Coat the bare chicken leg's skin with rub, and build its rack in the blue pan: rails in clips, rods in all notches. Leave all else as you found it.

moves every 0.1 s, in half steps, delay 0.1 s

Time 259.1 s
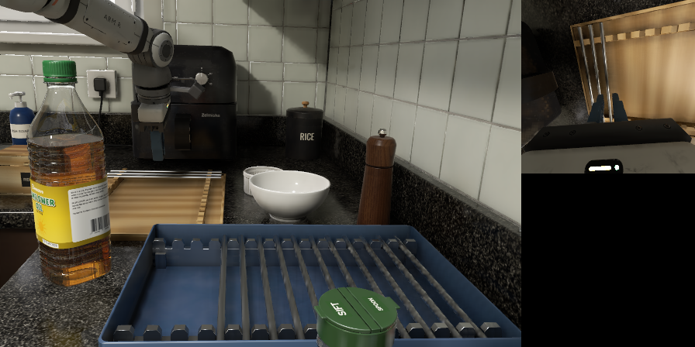C516 R449558479499597526504526403015e412481381

hold
hold
hold
hold
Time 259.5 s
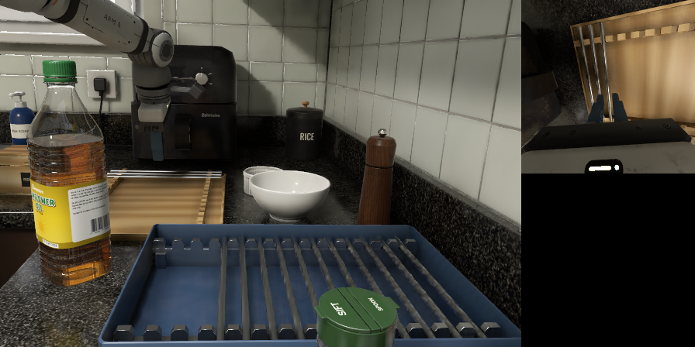C516 R449558479499597526504526403015e412480381

hold
hold
hold
hold
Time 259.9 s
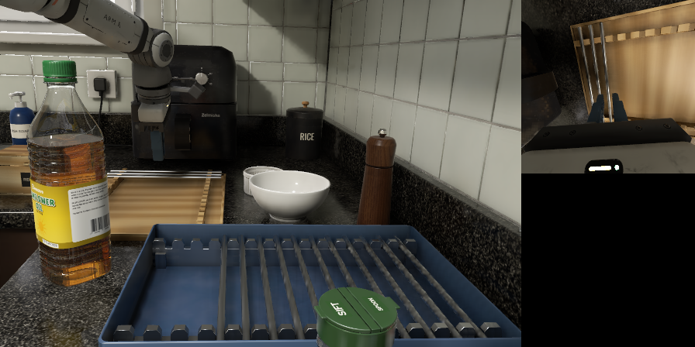C516 R449558479499597526504526403015e412480381

hold
hold
hold
hold
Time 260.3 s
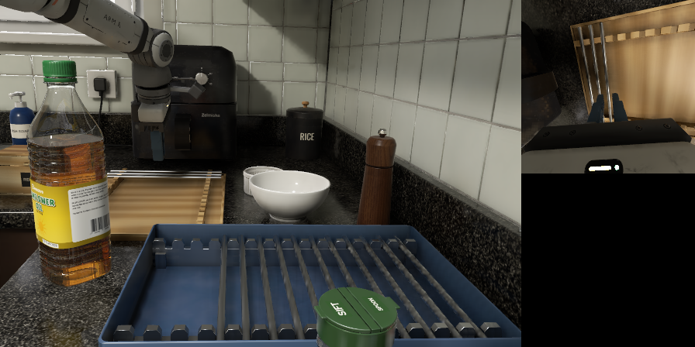C516 R449558479499597526504526403015e412480381

R500526506
R499550513
R499558515
R499544513
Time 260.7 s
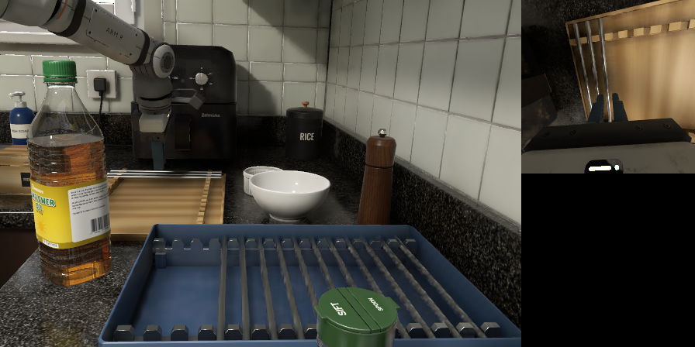C516 R449564480498597525504525403015e412485383

R498532510
R499526508
R500516504
hold
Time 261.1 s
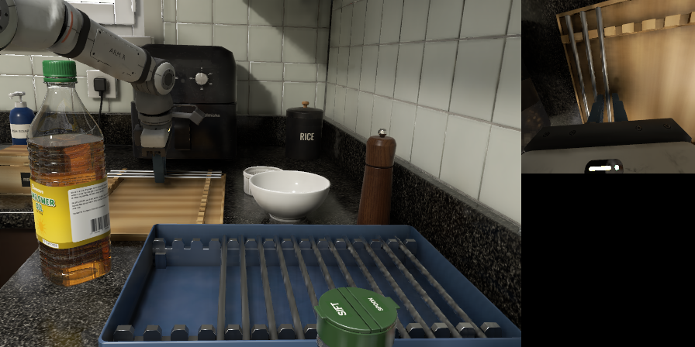C516 R449572482498597525504525403015e413492385

hold
R500500500500500500485
R500500500
hold
